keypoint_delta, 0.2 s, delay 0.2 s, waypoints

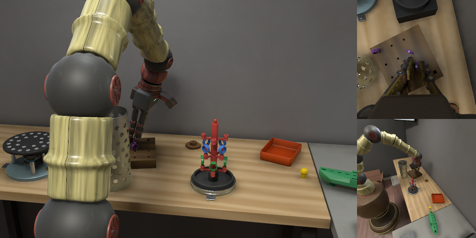R -139 548 1183, -29 95 11, 34 -1 94, 18. Base. Camera 606, 0 38 92, 100 0 0

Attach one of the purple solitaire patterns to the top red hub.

R499503500507499516496500483 B501500500
